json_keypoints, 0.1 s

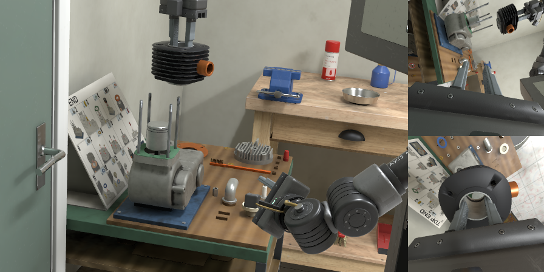R 577 -205 1237, -1 1 -100, -57 82 1, 34. L 538 224 1030, 1 -100 -9, -53 -8 84, 30. Base. Camera 1110 1360 1542, -35 -89 -31, -94 34 8
{"right": {"points": [578.5, -206.4, 1357.1, 592.5, -227.7, 1236.7, 561.5, -182.9, 1237.5]}, "left": {"points": [536.5, 343.4, 1040.9, 524.6, 221.9, 1051.2, 550.9, 226.0, 1009.1]}, "base": [0.0, 0.0, 0.000]}

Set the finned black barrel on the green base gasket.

{"right": {"points": [618.6, -180.4, 1356.9, 648.8, -205.3, 1236.7, 586.6, -155.3, 1237.1]}, "left": {"points": [535.3, 343.7, 1041.6, 523.2, 222.2, 1052.0, 549.6, 226.2, 1009.9]}}
